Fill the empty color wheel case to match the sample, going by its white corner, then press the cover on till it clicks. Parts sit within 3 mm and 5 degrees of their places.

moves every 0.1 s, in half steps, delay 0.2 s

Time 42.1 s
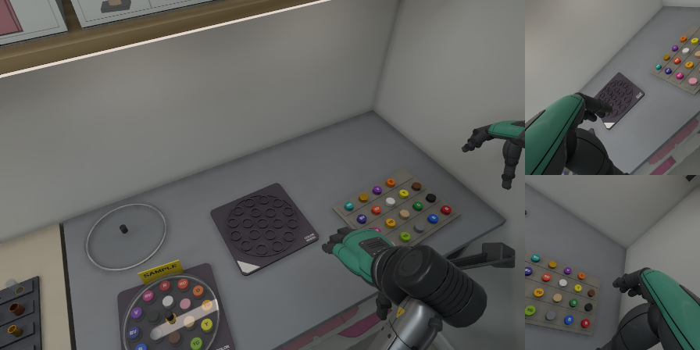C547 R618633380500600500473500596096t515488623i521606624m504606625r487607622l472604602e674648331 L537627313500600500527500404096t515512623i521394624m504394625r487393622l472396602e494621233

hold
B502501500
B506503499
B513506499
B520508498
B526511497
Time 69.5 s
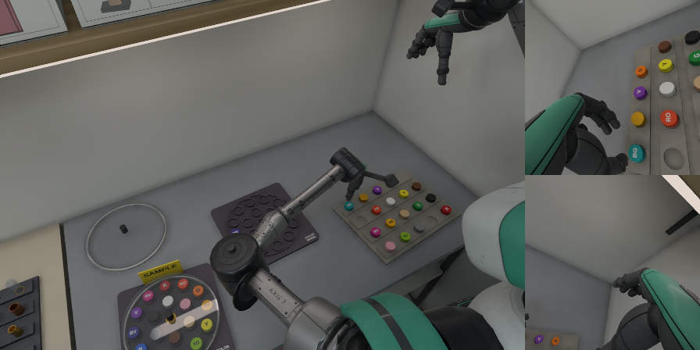C547 R589598424500600500477500597096t515488623i521606624m504606625r487607622l472604602e646612375 L564686409500600499455499411034t514478624i524429625m506428626r490460566l478461559e489644332

L570520532
L554518523
L536516515502498498500
L523512509
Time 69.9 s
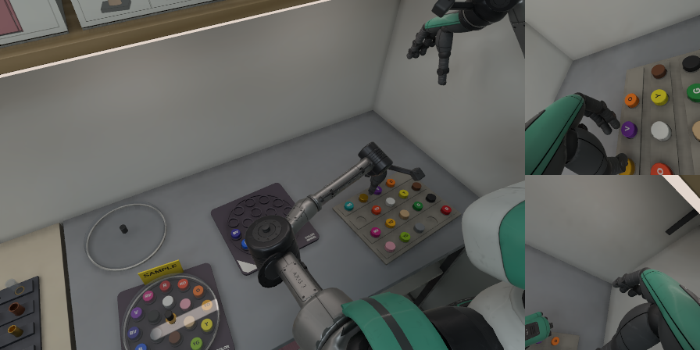C547 R589598424500600500477500597096t515488623i521606624m504606625r487607622l472604602e645612376 L580690415499600499455499411034t514478624i524429625m506428626r490460566l478461559e502646340

hold
L502502502
hold
hold
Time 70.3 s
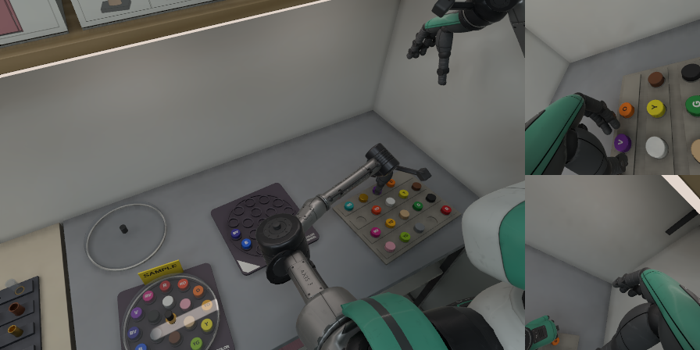C547 R589598424500600500477500597096t515488623i521606624m504606625r487607622l472604602e645612376 L583692417500600500456500410034t514478624i524429625m506428626r490460566l478461559e505647341

L500512502
L501526504
L500528502
L500518500t501497500i500502500m500503500
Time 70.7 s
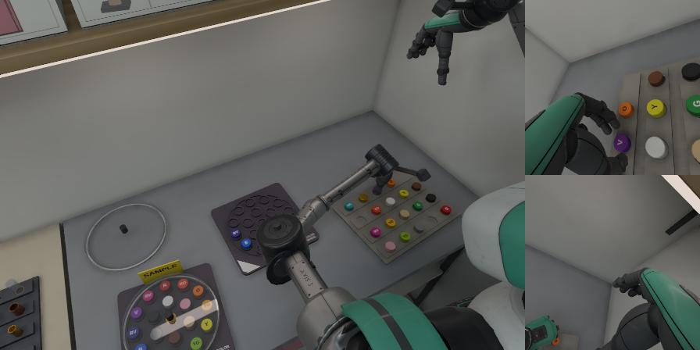C547 R589598424500600500477500597096t515488623i521606624m504606625r487607622l472604602e645612376 L583695417500600500456500410034t514478624i524429625m506428626r490460566l478461559e506648341

L500510500t501495500i500508500m500506500
L500506500i500509500
Lt500496500i500505500m500506500
Lt500496500i500503500m500505500
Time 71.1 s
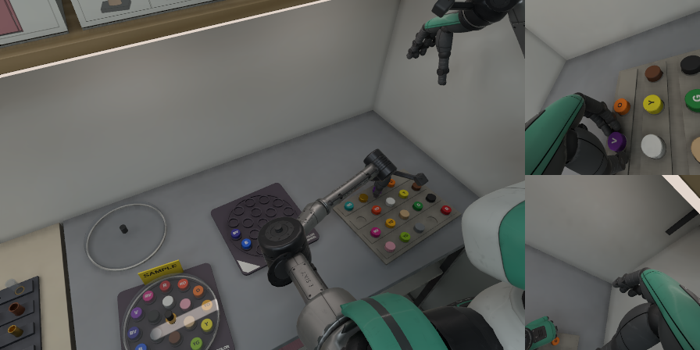C547 R589598424500600500477500597096t515488623i521606624m504606625r487607622l472604602e645612376 L583697417500600500456500410025t515474624i524435625m506433626r490460566l478461559e506649340

Li501500500
Lt500495499i500503500m500503499r500500499
Lt501489497i499506498m500505497r500500497l501499498
L500498498t501484495i498508497m500508496
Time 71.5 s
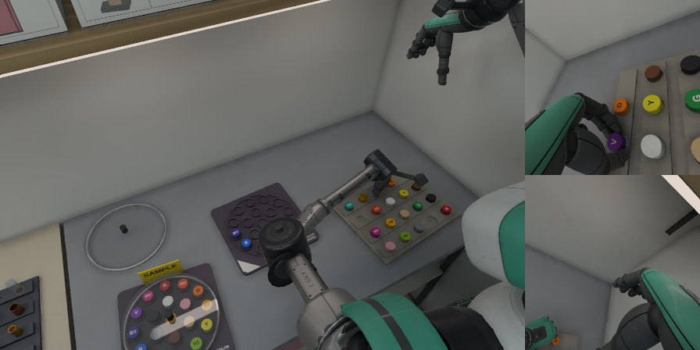C547 R589598424500600500477500597096t515488623i521606624m504606625r487607622l472604602e645612376 L583697417500600500456500410021t515472625i524437625m506436626r490460566l478461559e506649340

L498482498r500500497l501499497
L494464499t501483495i499508498m500509497r500500497
L474452493t501484495i499509498l500500498
L448454487r500500497l500500498e451476484
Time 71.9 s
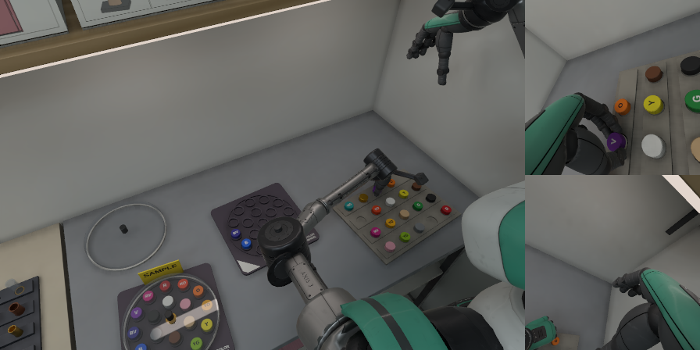C547 R589598424500600500477500597096t515488623i521606624m504606625r487607622l472604602e645612376 L582694417500600500456500410019t516470624i524438625m506437625r490460562l479460556e505648340

L418462481
L401470477r500500497l500499498
L394480472
L392484473500502500500r499499498l500499498
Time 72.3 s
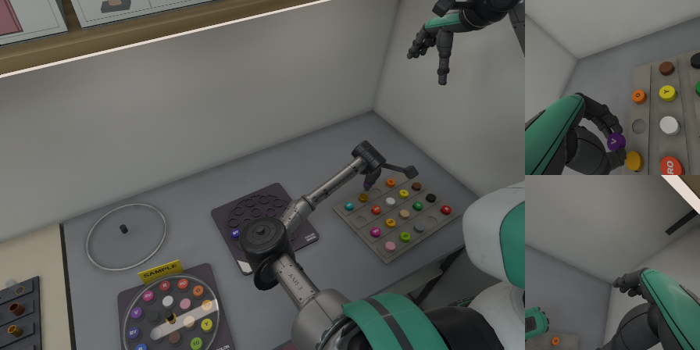C547 R589598424500600500477500597096t515488623i521606624m504606625r487607622l472604602e646612376 L568687414500600500456501410018t516471624i524438625m506437625r491460559l479460554e493645335

L392490473e429486440
L390492475
L390494475r500499499l500499498
L392498473498502500500
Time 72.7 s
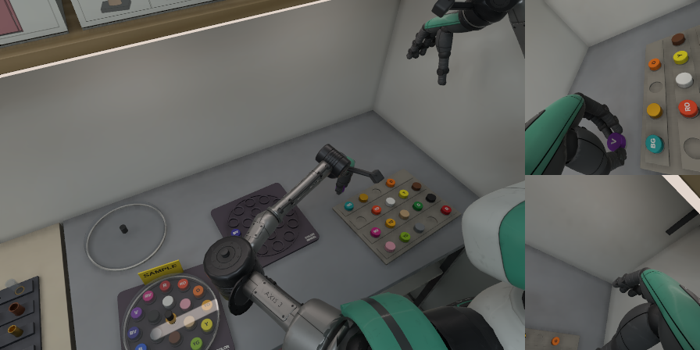C547 R589598424500600500477500597096t515488623i521606624m504606625r487607622l472604602e646612376 L546684409500600501455501411018t516471624i524438625m506437625r490459558l478459552e479643323

L392498473
L392500473r500499499
L390502475
L390504475
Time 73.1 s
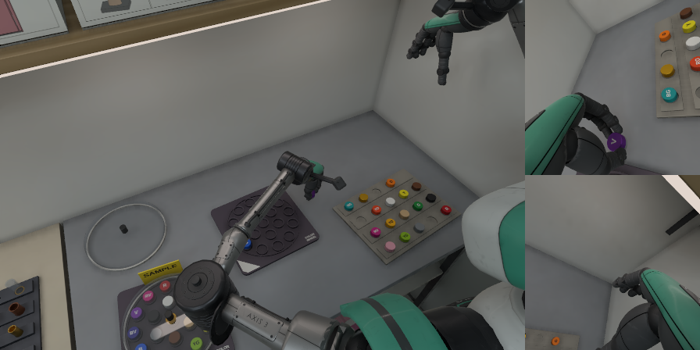C547 R589598424500600500477500597096t515488623i521606624m504606625r487607622l472604602e646612376 L524684404500600501454501411018t516471624i524438625m506437625r490458556l478458551e469641309

L390506475e475482444
L392508473498502500500e478480447
L392510473
L394514474
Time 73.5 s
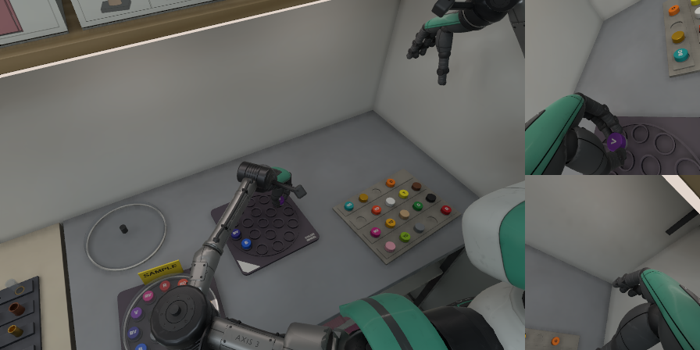C547 R589598424500600500477500597096t515488623i521606624m504606625r487607622l472604602e646612375 L502685399500600500454500411018t516471624i524438625m506437625r490458556l478458551e464638297

L403514476
L416516480
L433516482500502502500
L448516487
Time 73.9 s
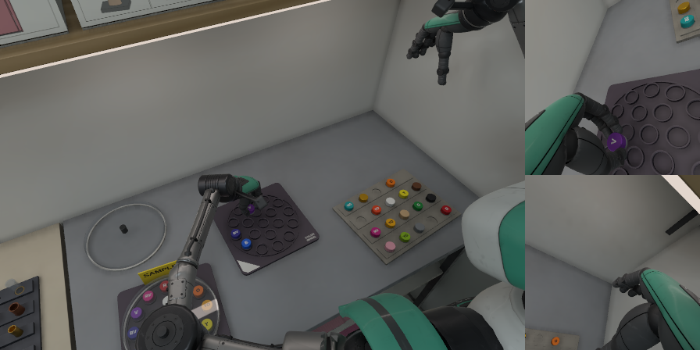C547 R589598424500600500477500597096t515488623i521606624m504606625r487607622l472604602e646612376 L482688394501600500453500411018t516471624i524438625m506437625r490458556l478458551e462637290

L463514492
L478510495
L491506498
L498502498
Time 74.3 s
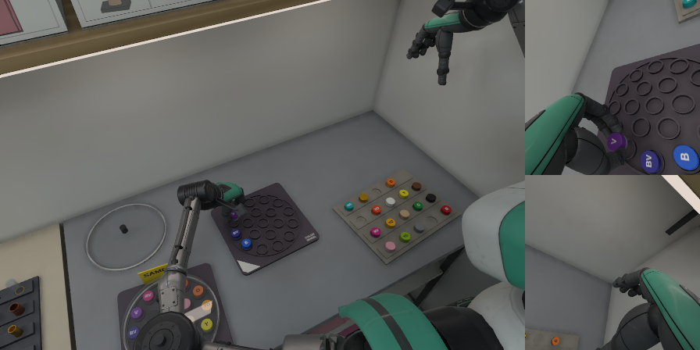C547 R589598424500600500477500597096t515488623i521606624m504606625r487607622l472604602e646612376 L474691392500600500453500412018t516471624i524438625m506437625r490458556l478458551e462637288

hold
hold
L502512502
L503524505
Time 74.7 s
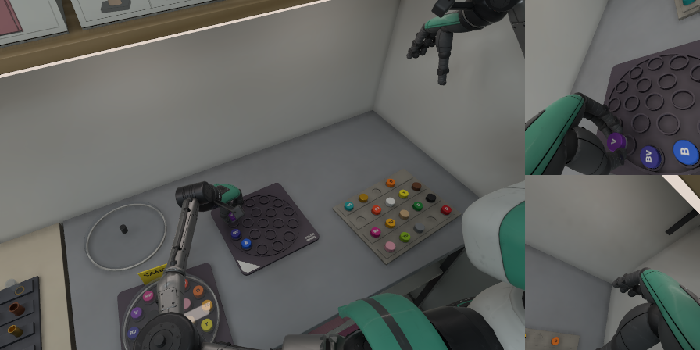C547 R589598424500600500477500597096t515488623i521606624m504606625r487607622l472604602e646612375 L473692392500600500453500412018t516471624i524438625m506437625r490458556l478458551e462637288

L503528503
L500520502
L502514500
L502510500
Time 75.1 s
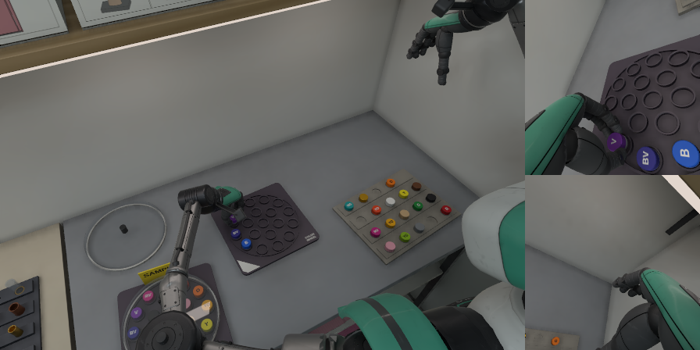C547 R589598424500600500477500597096t515488623i521606624m504606625r487607622l472604602e645612376 L474696393500600500453500412018t516471624i524438625m506437625r490458556l478458551e462639289

L500508498
Lt500487496i499505498m500506497
L500504500t500496499i500502499m500502499
Lt500501500i500499500m500499500
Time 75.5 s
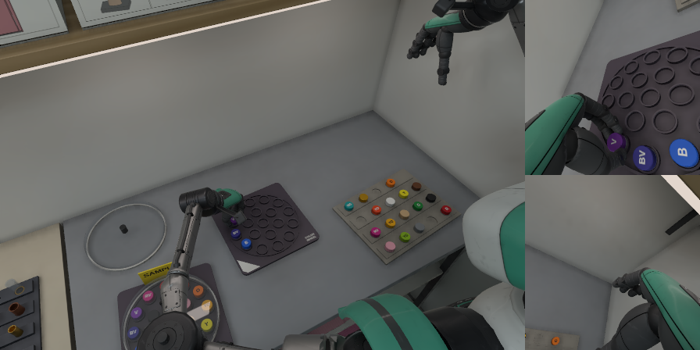C547 R589598424500600500477500597096t515488623i521606624m504606625r487607622l472604602e646612375 L474698393500600500453500412018t516471624i524439625m506437625r490458556l478458551e462639289

Lt500501500i500499500m500498501
Lt500501500i500498500m500497501
Lt500501500i500497500m500496501
Lt500504500i500493500m500493501r500501501l500501501
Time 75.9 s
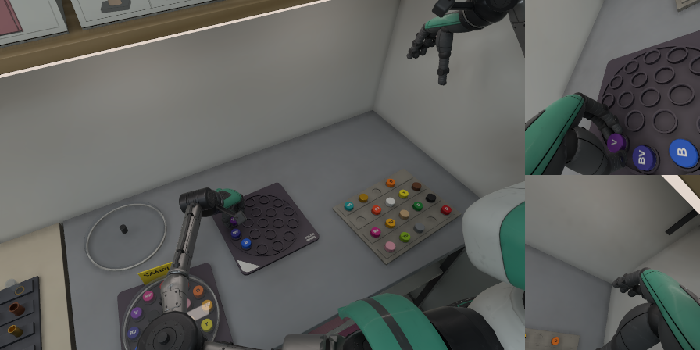C547 R589598424500600500477500597096t515488623i521606624m504606625r487607622l472604602e646612375 L474698393500600501453500412022t516474624i524437625m506437625r490458556l478458551e462639289

Lm500492501r500503503l501503503
Lt500502500m500492501r500502506l500501504
Lm500492501l501502504
L500500500t500499500i499500500m500496501r500500503l500501505
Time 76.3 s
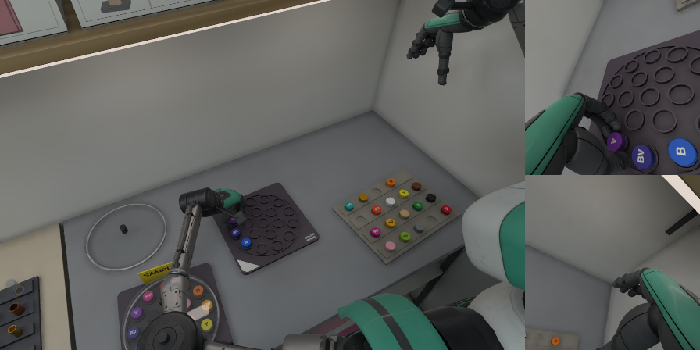C547 R589598424500600500477500597096t515488623i521606624m504606625r487607622l472604602e645612376 L474698393500600500453500412032t515477624i524431625m506431625r490460559l478460553e462639289

Lm500501500r500500502
Lm500502500r500500502l500500504
Lr500500502l501500502
Lr500500502
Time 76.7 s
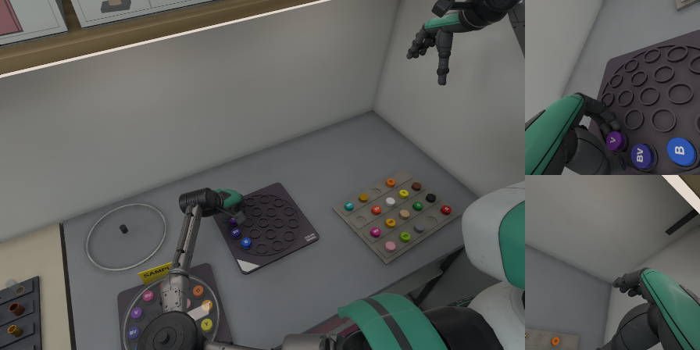C547 R589598424500600500477500597096t515488623i521606624m504606625r487607622l472604602e646612375 L474698393500600500453500412032t515476624i523431625m506428625r490460563l478461558e462639289

L500496498m500501500r500500502
L500490498
L500476498
L506462501
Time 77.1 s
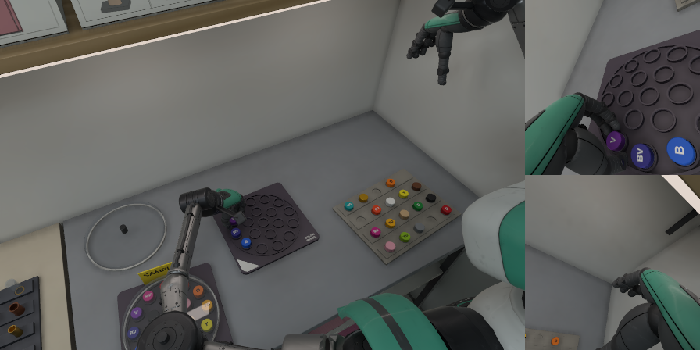C547 R589598424500600500477500597096t515488623i521606624m504606625r487607622l472604602e646612375 L474697393500600500453500412031t516476624i523431625m506430625r490460565l479461559e462639289

L525454503
L548454506t499501500i500498500m500499500
L576460510e500488510
L595470512
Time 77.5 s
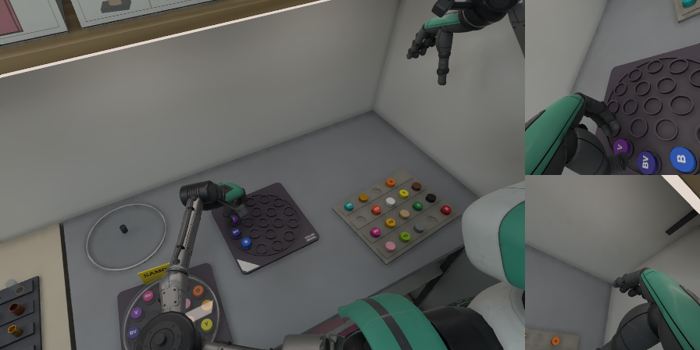C547 R589598424500600500477500597096t515488623i521606624m504606625r487607622l472604602e646612375 L478689393500600500453500412031t515476624i523430625m506430625r490460566l479461559e462637289

L605480514500498500500t500501500m500499500
L607488513
L607492513
L609496513
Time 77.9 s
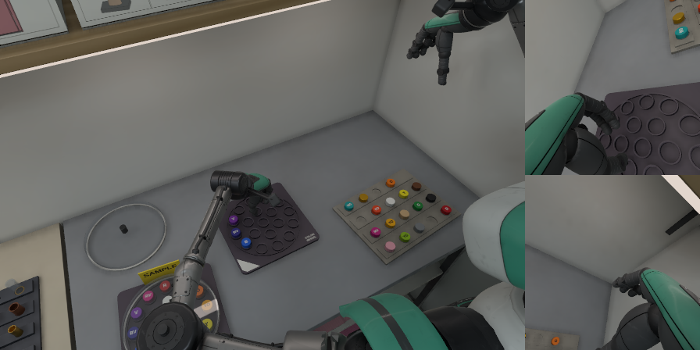C547 R589598424500600500477500597096t515488623i521606624m504606625r487607622l472604602e646612375 L498685396499600500454500411034t515477624i523429625m506429625r490460566l479461559e463637294

L609498513500498498500e517510549
L609502513e522510553
L608506515e527514556
L610508515502500500500e531518559
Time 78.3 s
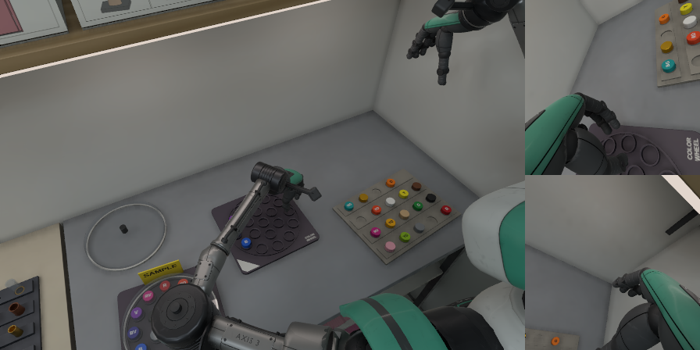C547 R589598424500600500477500597096t515488623i521606624m504606625r487607622l472604602e645613376 L520684398500600499454500411034t515478624i523429625m506428625r490460566l479461559e466639303

L607512513e536520560
L603514512e542520558
L593516512500498500500e542518552
L582520509e541518546
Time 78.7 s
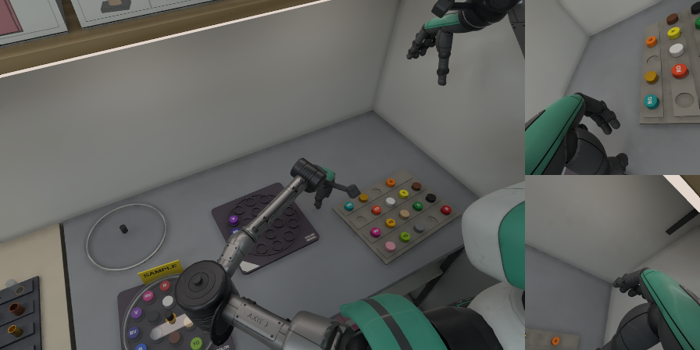C547 R589598424500600500477500597096t515488623i521606624m504606625r487607622l472604602e645612376 L542687401500600500454500411034t515478624i523429625m506428625r490460566l479461559e474643316

L565522506
L550520505
L532516505
L519512502
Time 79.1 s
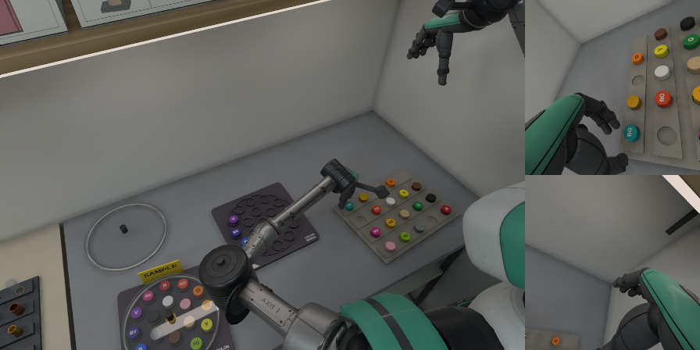C547 R589598424500600500477500597096t515488623i521606624m504606625r487607622l472604602e646612375 L556691402500600500455500411034t515478624i523429625m506428625r490460566l479461559e481646323

L508506500
hold
hold
hold
